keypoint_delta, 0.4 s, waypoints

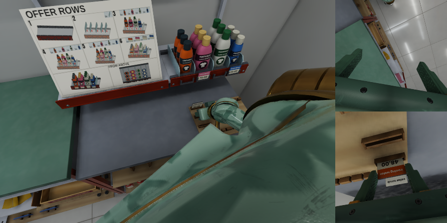R 171 603 392, -14 85 51, -97 -1 -26, 55. L -474 106 -103, -1 100 0, -40 0 -92, 110. Base. Head -41 56. Camera 1456, 0 83 55, 100 0 0

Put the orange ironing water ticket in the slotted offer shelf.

R489454510491500498511501503 L500500500 B500499500
